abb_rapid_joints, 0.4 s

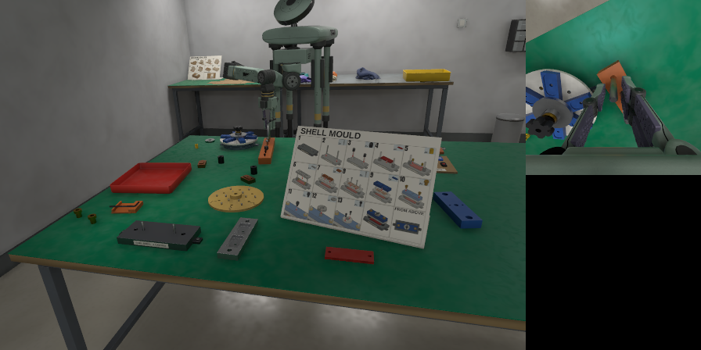R joints 57 102 -86 119 -77 88 -106, 646 25 103, 0 0 -100, 21 98 0, 26. Torso joints 607. Base. Camera 2266 713 552, -84 -38 -38, -40 92 -5
MoveAbsJ [57.3,102.2,-85.6,118.9,-77.3,87.8,-106.3], vmax, fine, tool0;
g_MoveTo 25.9;
Set_torso [607.0];
Set_base [0.0,0.0,0.0];

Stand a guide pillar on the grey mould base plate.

MoveAbsJ [57.3,102.2,-85.7,118.9,-77.4,87.7,-106.2], vmax, fine, tool0;
g_MoveTo 0.0;
